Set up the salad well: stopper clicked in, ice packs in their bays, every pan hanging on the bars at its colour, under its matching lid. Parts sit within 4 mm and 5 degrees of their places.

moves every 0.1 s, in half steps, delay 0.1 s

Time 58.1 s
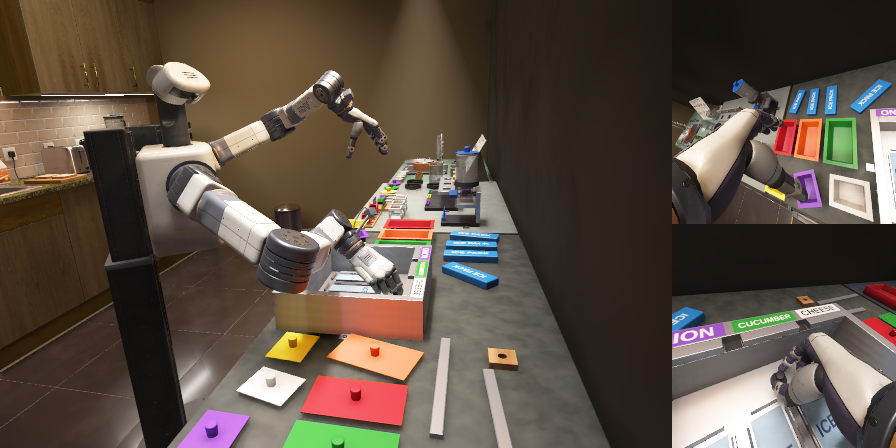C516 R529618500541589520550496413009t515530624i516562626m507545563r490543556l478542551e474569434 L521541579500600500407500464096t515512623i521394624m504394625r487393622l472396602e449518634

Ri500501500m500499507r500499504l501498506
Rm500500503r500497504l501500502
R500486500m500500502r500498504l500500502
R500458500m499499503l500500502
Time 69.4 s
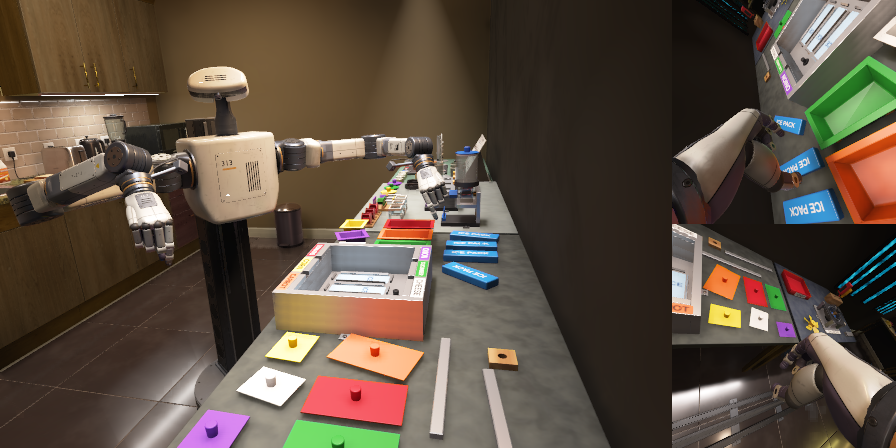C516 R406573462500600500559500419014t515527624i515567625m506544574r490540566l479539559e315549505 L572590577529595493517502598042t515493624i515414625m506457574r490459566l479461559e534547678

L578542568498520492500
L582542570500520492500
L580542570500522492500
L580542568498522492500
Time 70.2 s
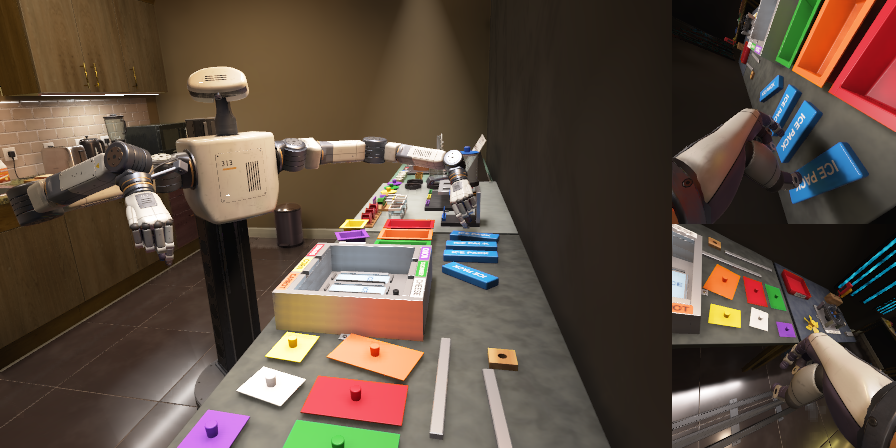C516 R406573462500600500559500419014t515527624i515567625m506544574r490540566l479539559e315549505 L606608605535592481545501589042t515493624i515414625m506457574r490459566l479461559e535551676

L525524519
L506510508
hold
hold
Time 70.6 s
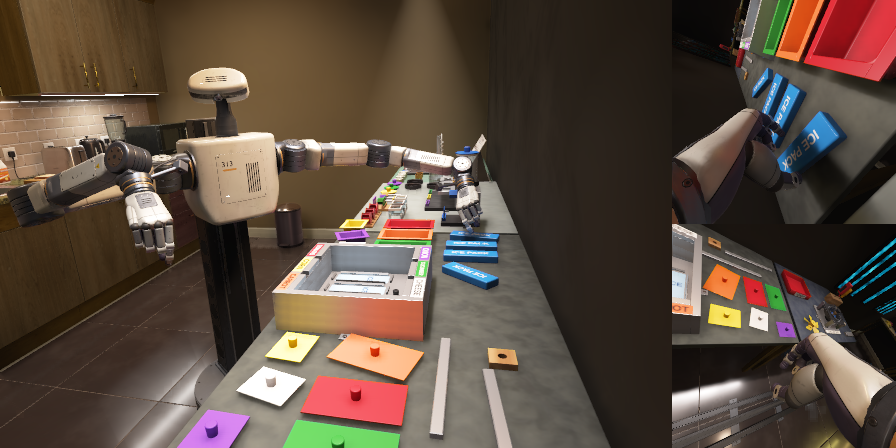C516 R406573462500600500559500419014t515527624i515567625m506544574r490540566l479539559e315550505 L612614610536591479550501587042t515493624i515414625m506457574r490459566l479461559e537553670

hold
L502520500t500494500i500506500
L502536500
L502536500t500494500i500506500
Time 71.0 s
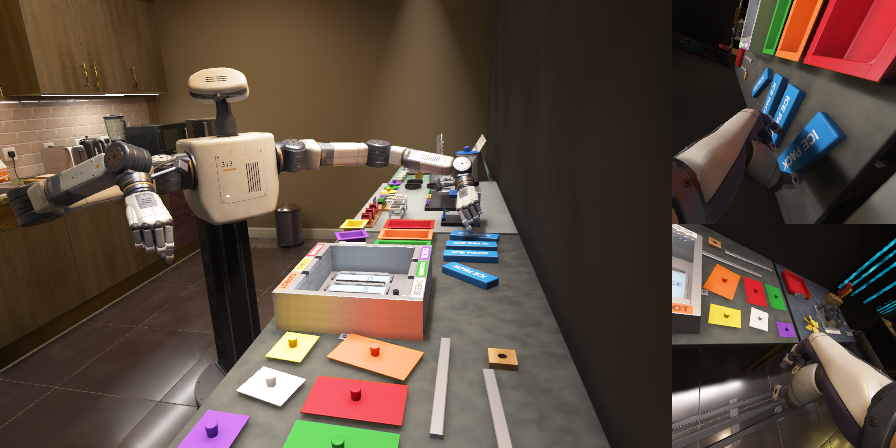C516 R406573462500600500559500419014t515527624i515567625m506544574r490540566l479539559e315550505 L612615611537591479549500587041t515492624i515415625m506457574r490459566l479461559e537554670

L500526500t500496500i500505500
Lt500497500i500505500
L500504500t500497500i500505500
Lt500496500i500499500
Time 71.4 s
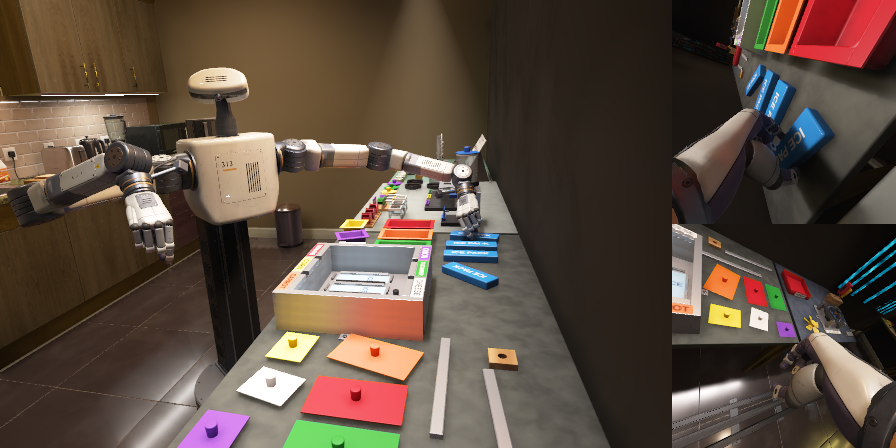C516 R406573462500600500559500419014t515527624i515567625m506544574r490540566l479539559e315550505 L612621610537591479549500587031t515485624i515422625m506457574r490459566l479461559e537556669

Lt500494499i501507499m500500499
Lt501486498i502515498m500500497r500500497l500500497
Lt501480496i502523495
Li502522496m500500497r500500497
L500486500t501478496i502523495m500500497r500500497l501500498
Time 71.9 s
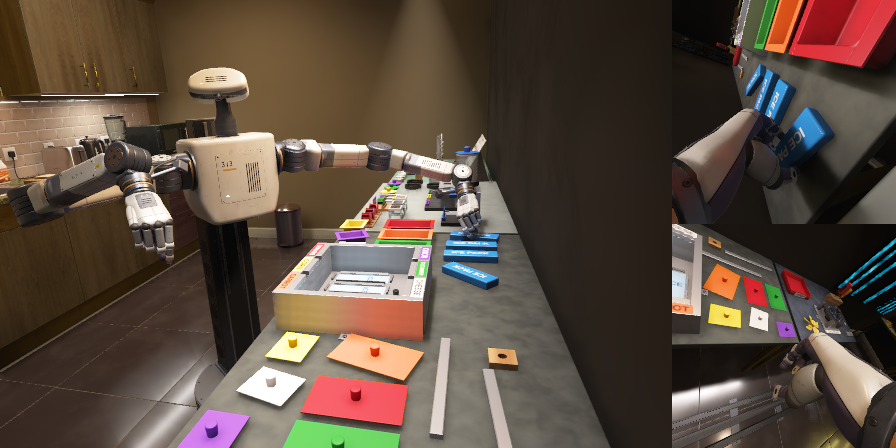C516 R406573462500600500559500419014t515527624i515567625m506544574r490540566l479539559e315550505 L612621610537591479549500587028t515483624i515424625m506457572r490460563l479461557e537556668

L500458500502498500500m500500497l501499498
L494430494502496498500i503522495m500500497r500500497l501499498
L481414489502496498500m500500497r500500497l500500498
L461420474502496498500
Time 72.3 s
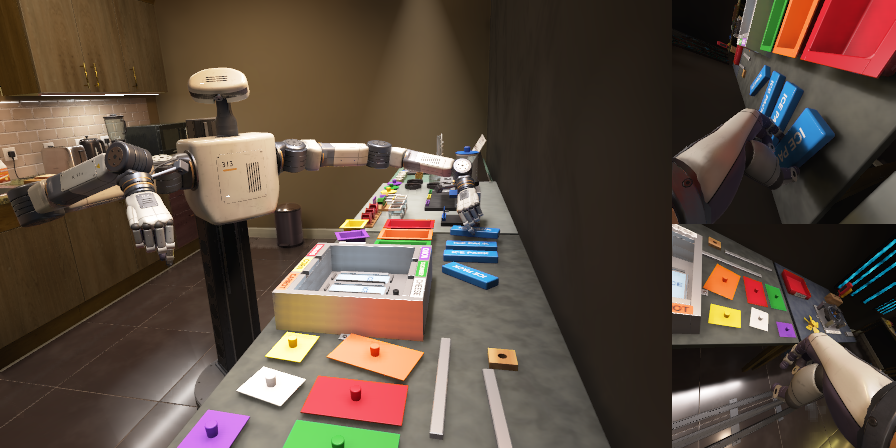C516 R406573462500600500559500419014t515527624i515567625m506544574r490540566l479539559e315550505 L612616610537591480549499587028t515484624i514425625m506457569r490460561l479460555e536553671

L442442457504496500500m500500497r500499497l500500498
L425464442504496500500
L414474435502494498500m500500497l500499498
L408480433502494498500
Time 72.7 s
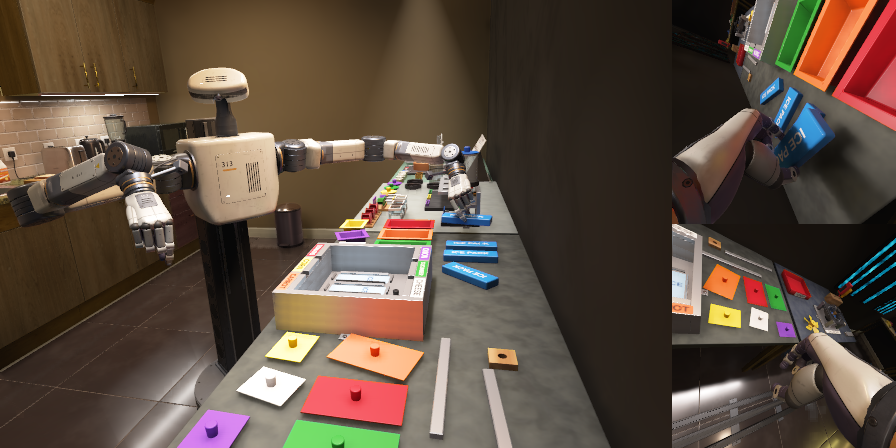C516 R406573462500600500559500419014t515527624i515567625m506544574r490540566l479539559e315550505 L601601602539591484546496589028t515484624i515424625m506456565r491459557l479460552e533549679

L406482431502496500500m500499498r499499499l500499499
L406482429502496500500
L406482431504496500500
L406482431504496500500
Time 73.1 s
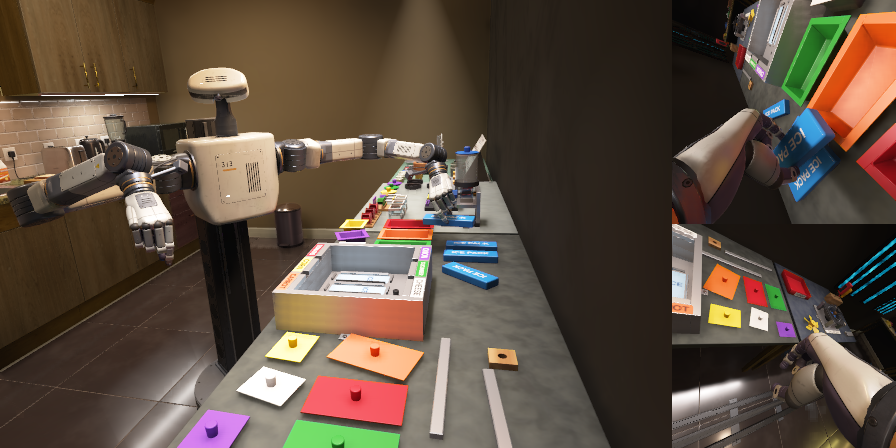C516 R406573462500600500559500419014t515527624i515567625m506544574r490540566l479539559e315550505 L582598588541590487542494591029t515484624i515424625m506456563r490458556l478459551e531547682

L406482431502494500500
Re500500498 L406482429502494500500e518498465
L406482431502496500500
L406480429502496498500
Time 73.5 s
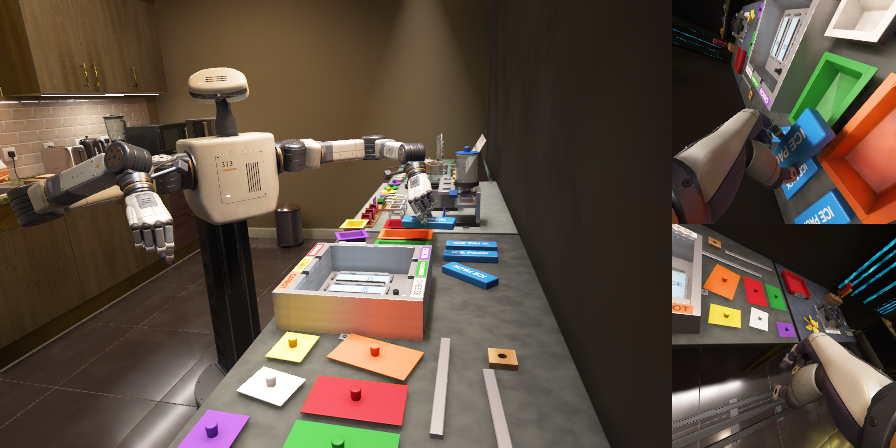C516 R406573462500600500559500419014t515527624i515567625m506544574r490540566l479539559e315550505 L563594573542590491539491592029t515484624i515424625m506455563r490458556l478459551e534548677

L406484431504494500500
L408482431504494500500
L408482431504494500500e525496412
Re500500500 L406482431
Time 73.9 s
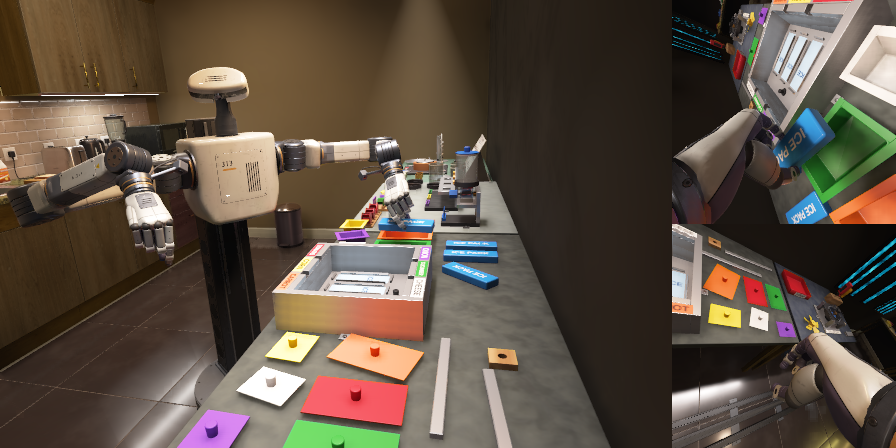C516 R406574462500600500559500419014t515527624i515567625m506544574r490540566l479539559e315550505 L543591558543590495535488593029t515484624i515424625m506455563r490458556l478459551e539549663

L406480431504496498500
L410484433504494498500
L412490435502494500500
L423504442502496500500
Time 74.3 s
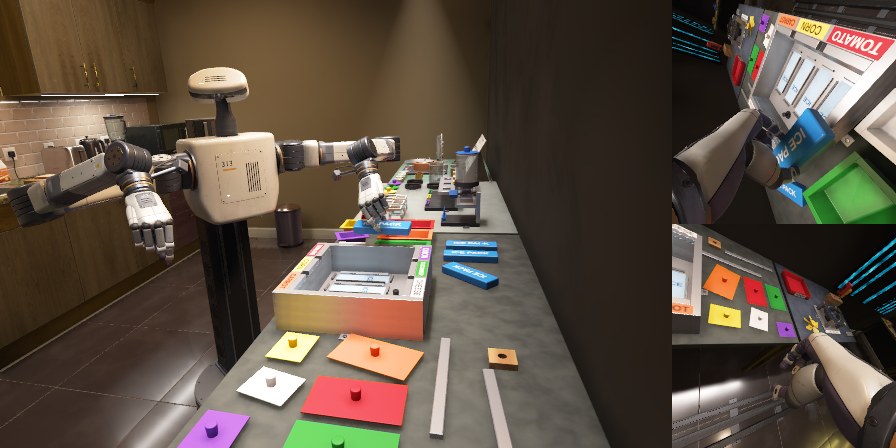C516 R406573462500600500559500419014t515527624i515567625m506544574r490540566l479539559e315550505 L524587544544590499532485594029t515483624i515424625m506455563r490458556l478459551e543547641

L435526453504496498500
L456556468504494498500
L475580481502494500500
L490594495502496500500
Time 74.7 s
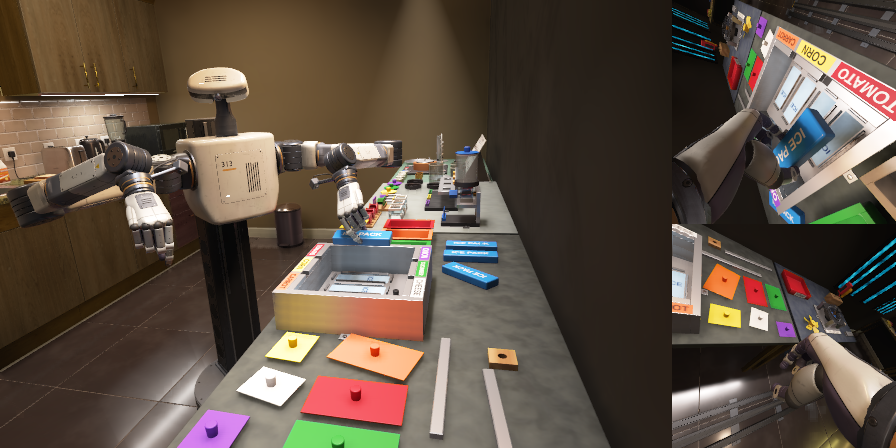C516 R406574462500600500559500419014t515527624i515567625m506544574r490540566l479539559e315550505 L511592533545589503528483595029t515483624i515424625m506455563r490458556l478459551e541549623

L498592504
L500568508
L500532506
L500504502500500500500
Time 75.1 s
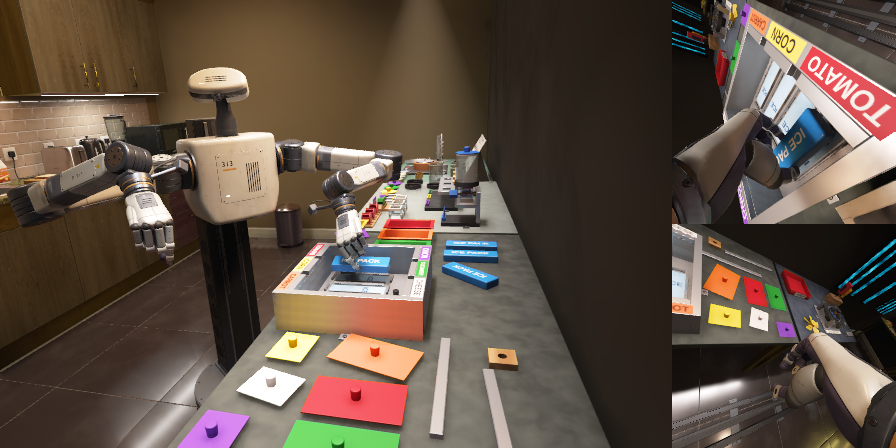C516 R406573462500600500559500419014t515527624i515567625m506544574r490540566l479539559e315550505 L510611533545589505526482595029t515483624i515424625m506455563r490458556l478459551e540558622

hold
hold
L500510500
L500522500
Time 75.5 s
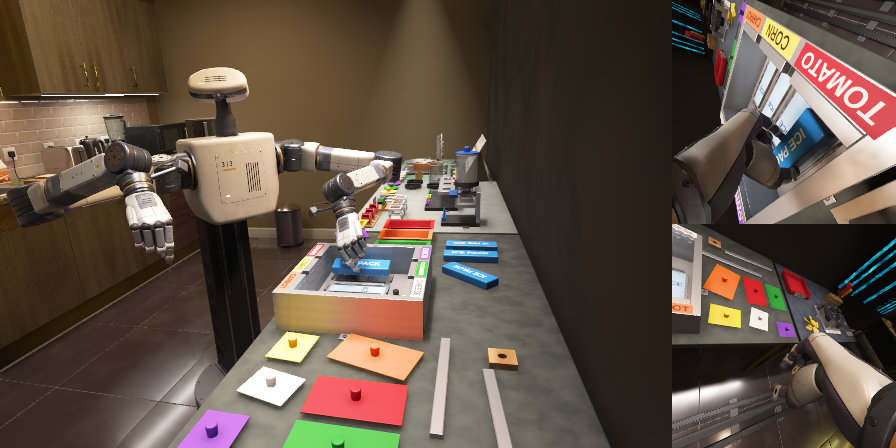C516 R406573462500600500559500419014t515527624i515567625m506544574r490540566l479539559e315550505 L510612534545589505526482595029t515483624i515424625m506455563r490458556l478459551e540559623

L500524500
L500516500
L500508500
hold
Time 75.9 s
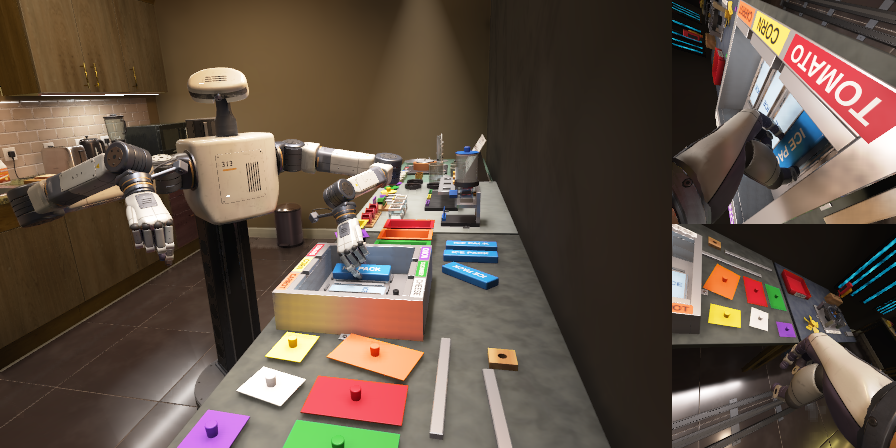C516 R406574462500600500559500419014t515527624i515567625m506544574r490540566l479539559e315550505 L510616533545589505526482595029t515484624i515424625m506455563r490458556l478459551e540561623

hold
hold
L498500498t500489498i501511498
L498498496t500499500i500500501
Lt500502500i500498500
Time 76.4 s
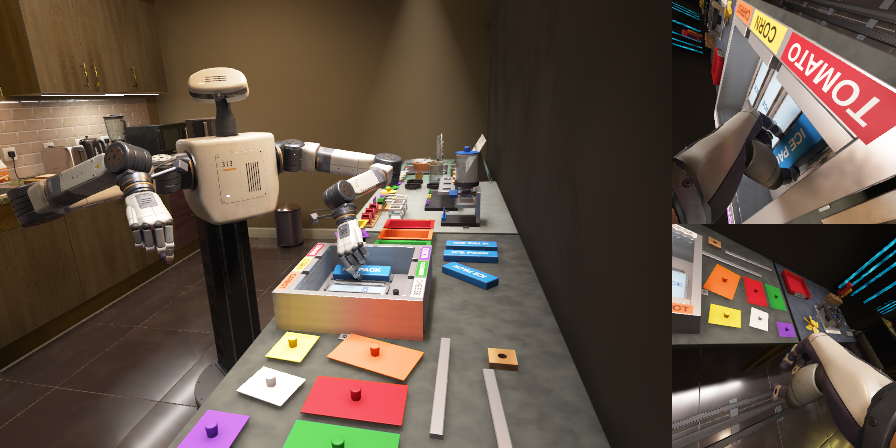C516 R406573462500600500559500419014t515527624i515567625m506544574r490540566l479539559e315550505 L510617533545589505526482595030t515484624i515424625m506455563r490458556l478459551e540561623

Lt500503500i500496500
Lt500505500i500494500m500501503r500501502l500501501
Lm500501506r500503503l501503503
Lt500501500i500497500r500501506l500502505
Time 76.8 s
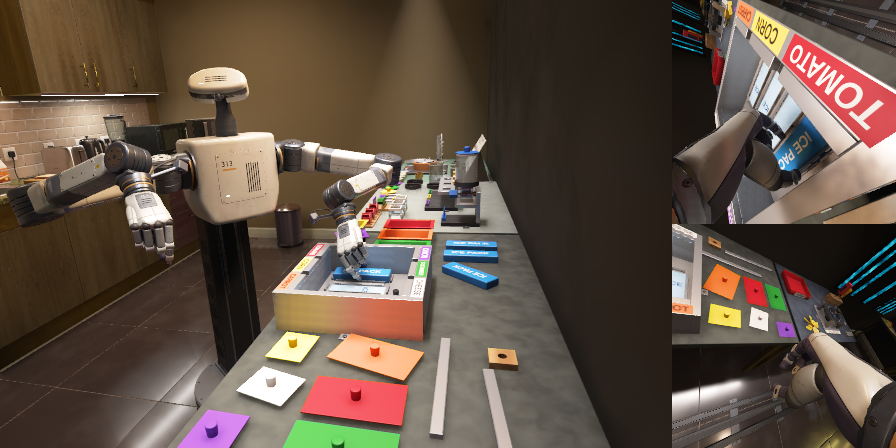C516 R406573462500600500559500419014t515527624i515567625m506544574r490540566l479539559e315550505 L509616533545589505526482595036t515489624i515420625m506456563r490458556l478459551e540561622

L500488500t500503500i500496500m500500506l500501503
L500468498m500500506r500500503l500500502e504478498
L500442496498498502500i500497500r500500502l501500502
L500420496m500500503r500500502
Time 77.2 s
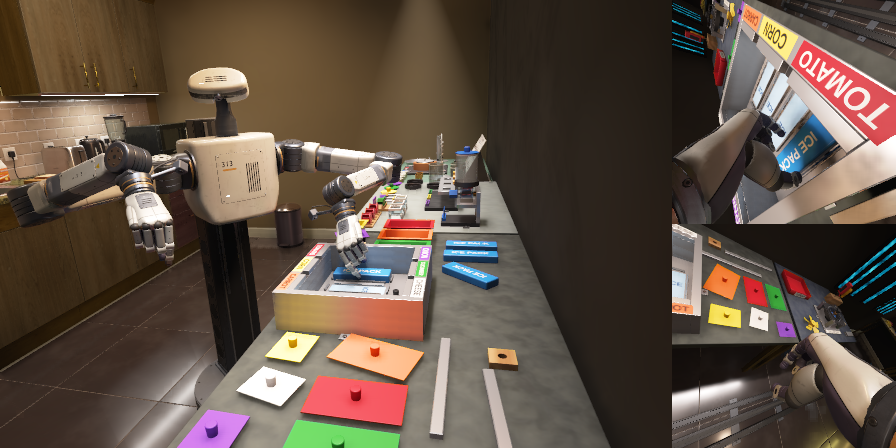C516 R406574462500600500559500419014t515527624i515567625m506544574r490540566l479539559e315550505 L509613533545589505526482595041t515492625i515415626m506457571r490460562l478461556e540559622

L504408500498500504500r500500502l501500502
L512410505498502506500r500500502l500500502
L529428516498500506500r500500502
L548454527498500506500
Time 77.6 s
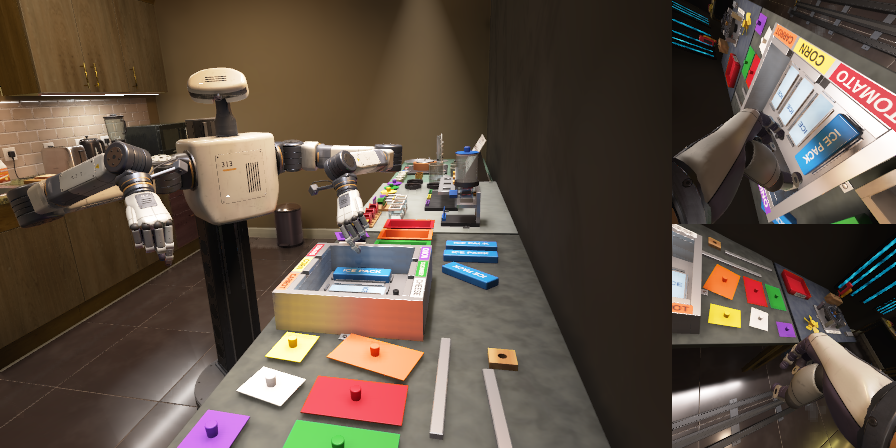C516 R406573462500600500559500419014t515527624i515567625m506544574r490540566l479539559e315550505 L511593533542591503527485595043t515493624i515414626m506457574r490460565l479461558e541552623

L566480538498500506500l501500501
L583504548498500506500e507498590
L595518553496500508500e501500598
L597524555496500508500
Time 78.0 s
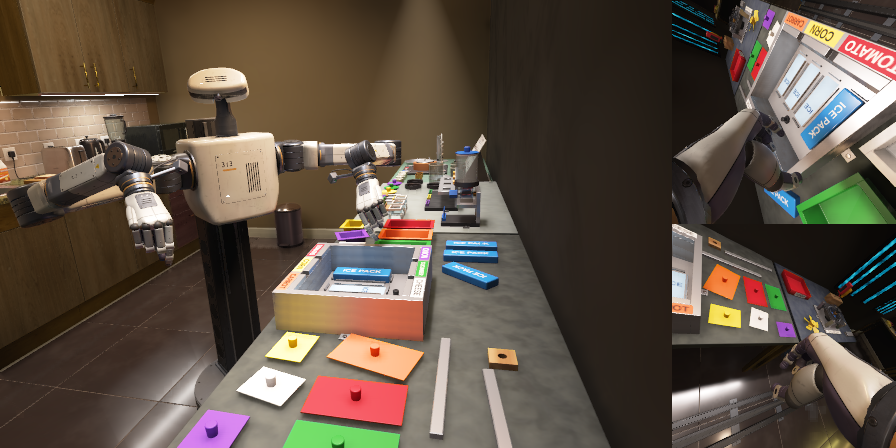C516 R406573462500600500559500419014t515527624i515567625m506544574r490540566l479539559e315550505 L525591542538593502527487595043t515493624i515414626m506457574r490460566l479461559e543549638

L597526557496500506500
L595526555498500506500
L597526555498500506500
L597524555498500506500
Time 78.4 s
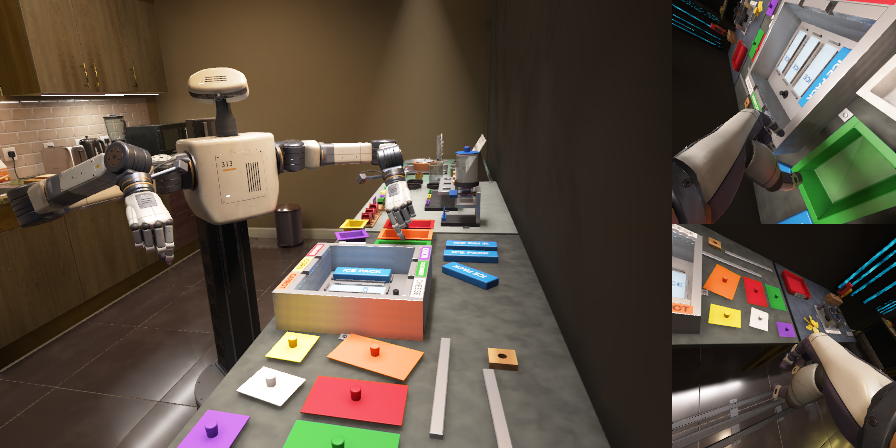C516 R406573462500600500559500419014t515527624i515567625m506544574r490540566l479539559e315550505 L546596554533595500528491596043t515493624i515414626m506457574r490460566l479461560e541551656

L597524557496500506500
L595524557496500506500
L595526557498500506500
L597526555498500506500
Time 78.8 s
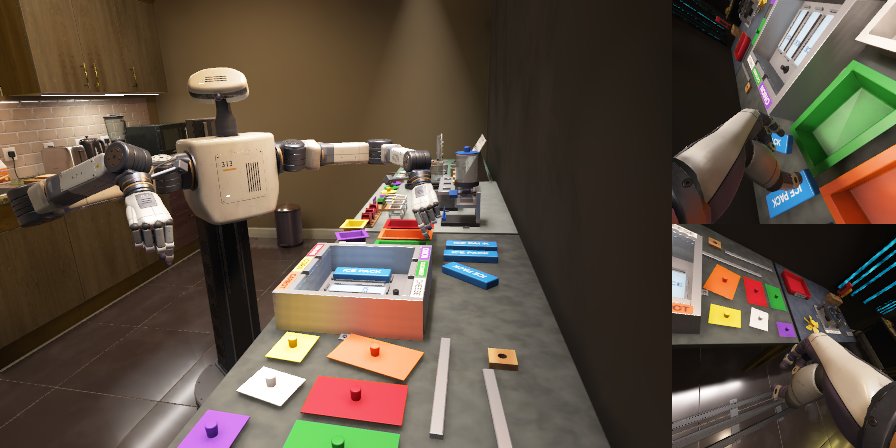C516 R406573462500600500559500419014t515527624i515567625m506544574r490540566l479539559e315550505 L566601566528596497528494596043t515493624i515414626m506457574r490460566l479461560e538551666

L597524555498500506500
L597524555496500506500e500500500
L595524555496500506500
L595524555498500504500
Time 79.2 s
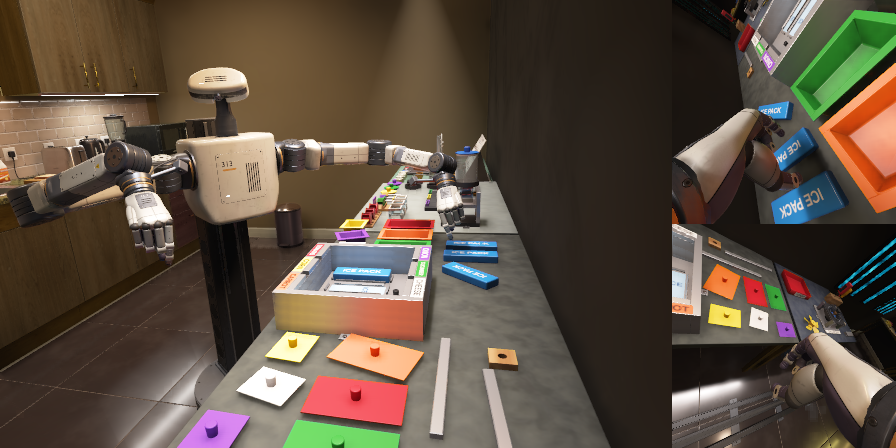C516 R406573462500600500559500419014t515527624i515567625m506544574r490540566l479539559e315550505 L586606577523597495528498596043t515493624i515414626m506457574r490460566l479461560e538552668

L585530549498500504500
L564536537
L539530522500500502500
L517514509
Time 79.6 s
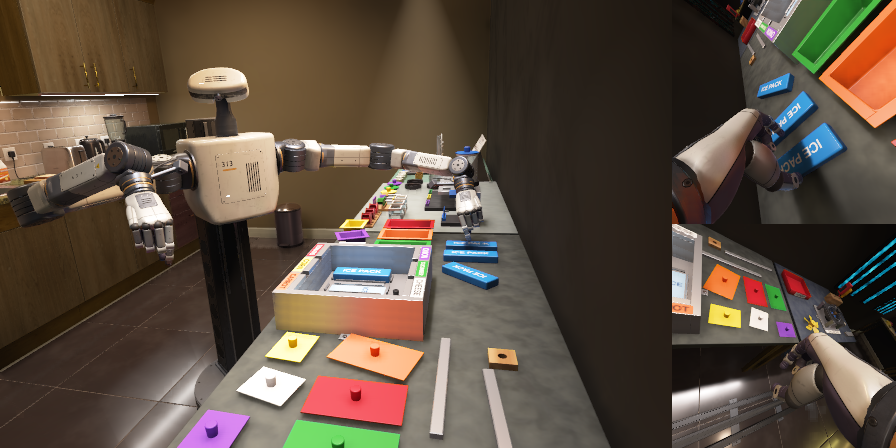C516 R406573462500600500559500419014t515527624i515567625m506544574r490540566l479539559e315550505 L601613587520598494528500596043t515493624i515414626m506457574r490460566l479461560e539555663

L504502502
hold
hold
L502518500t500496500i500504500
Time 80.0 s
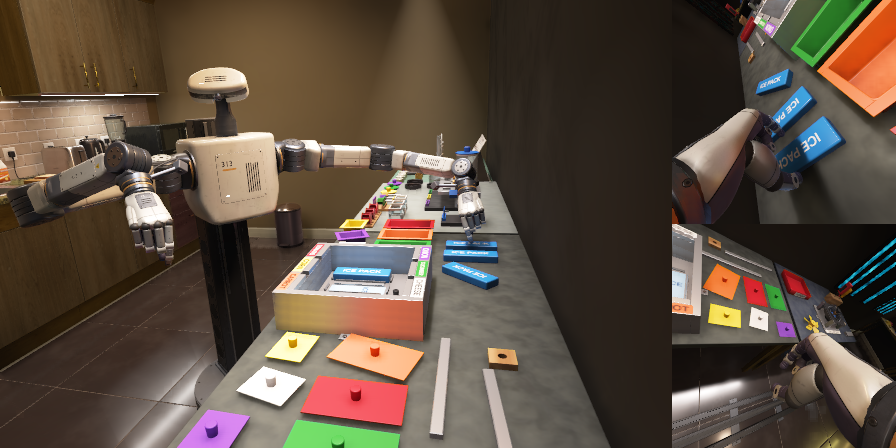C516 R406573462500600500559500419014t515527624i515567625m506544574r490540566l479539559e315550505 L602614587520598494528500596043t515493624i515414626m506457574r490460566l479461560e539556661

L502534500
L500536500t500496500i500504500
L500526500t500496500i500505500
hold
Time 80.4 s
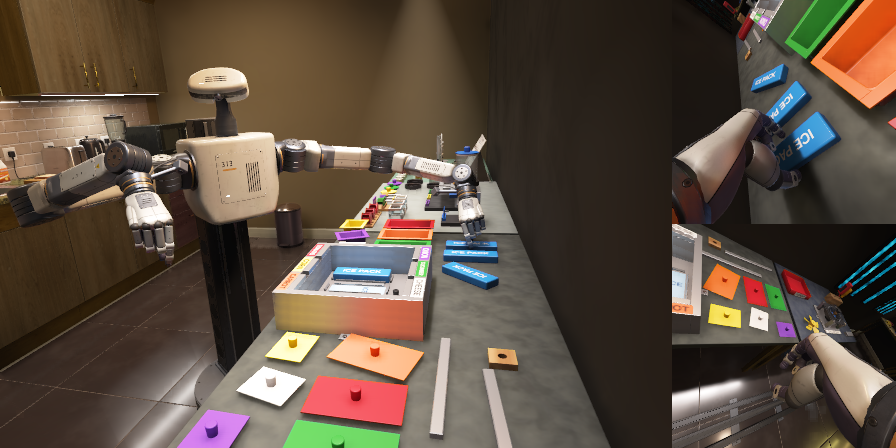C516 R406573462500600500559500419014t515527624i515567625m506544574r490540566l479539559e315550505 L603620587520598494528500596037t515489624i515418626m506457574r490460566l479461560e539558660

L500504500t500497500i500505500
Lt500497500i500505500
Lt500496500i500501500
Lt500496500i500499500
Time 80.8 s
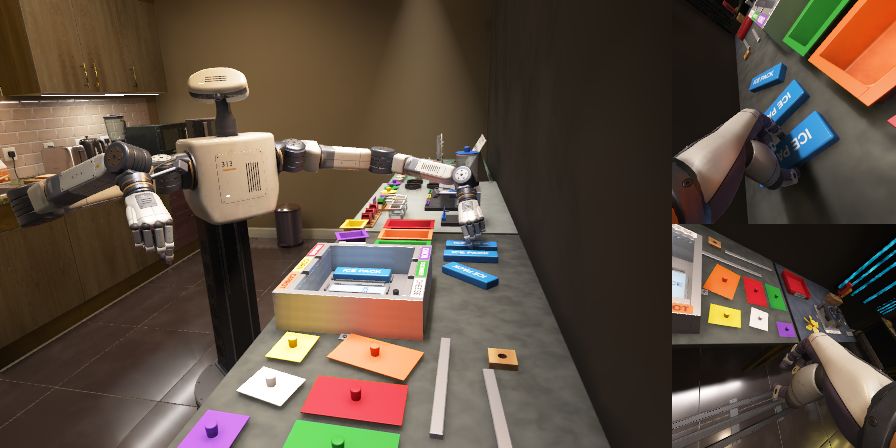C516 R406573462500600500559500419014t515527624i515567625m506544574r490540566l479539559e315550505 L603621587520598494528500596031t515486624i515423626m506457574r490460566l479461560e539558660

Li500506499
Lt501489499i502515498m500500498r500500498l500499498
Lt501482496i502523495m500500497r500500497l500500497
Lt502479496i503523495m500500497l501500497
L500486500t502477495i503523494m500500497r500500497l501499497
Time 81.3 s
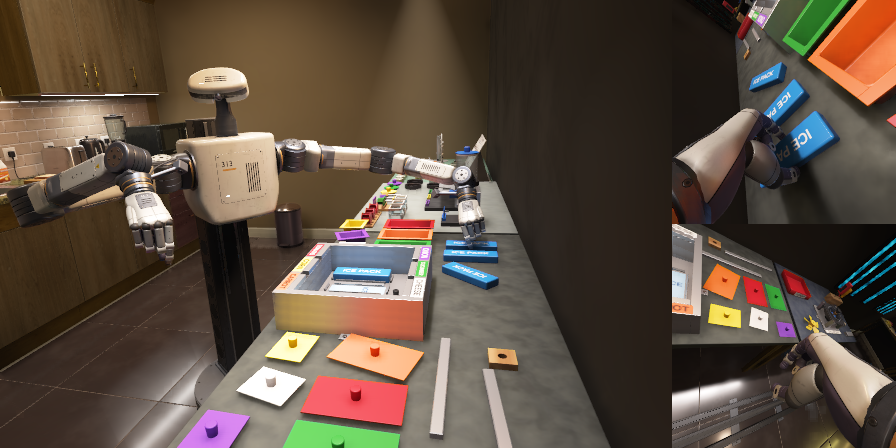C516 R406573462500600500559500419014t515527624i515567625m506544574r490540566l479539559e315550505 L603621587520598494528500596029t515484625i515425625m506457572r490460564l479461558e539558660

L500460500i503523495m500500497r500500497l501499497
L498432498m500500497
L490410493m500500497r500500497l500500498e501464514
L481406487
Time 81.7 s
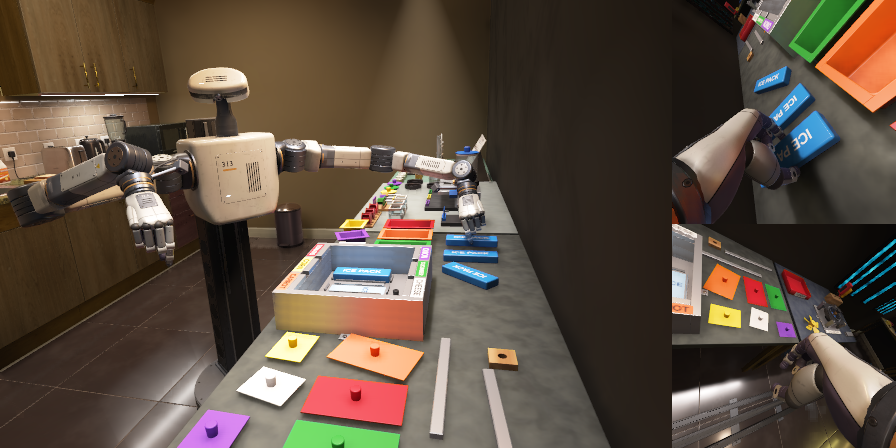C516 R406573462500600500559500419014t515527624i515567625m506544574r490540566l479539559e315550505 L603614587520598494528500596028t516484624i515425625m506457569r490460561l479460554e539556661

L471416480m500500497r500499497l500500498
L456436470500500500500
L446452461
L431466452m500499498r500499499l500499499
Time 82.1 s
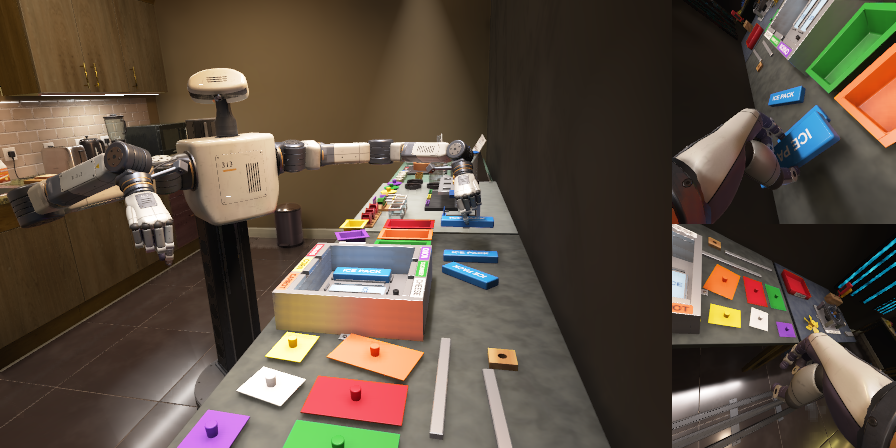C516 R406573462500600500559500419014t515527624i515567625m506544574r490540566l479539559e315550505 L597597583520598494528500596028t516484624i515425626m506457565r490459558l479460552e539550664

L421480444
L413488439
L408494435m500499499r499499499l500499499
L406496435500498502500
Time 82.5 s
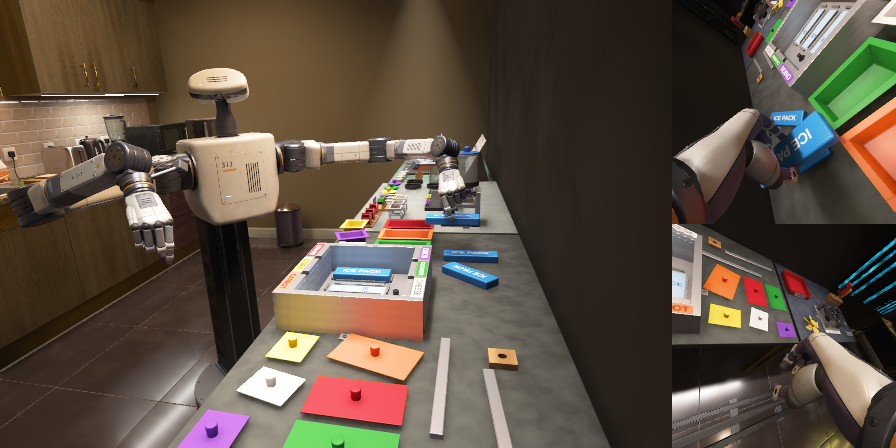C516 R406573462500600500559500419014t515527624i515567625m506544574r490540566l479539559e316550505 L581592572520598494528500596029t516484624i515425626m506456563r490458557l478459551e539550666

L406496435e507496478
L408496435e508494470
L408496435e508498468
L406496435e510500457
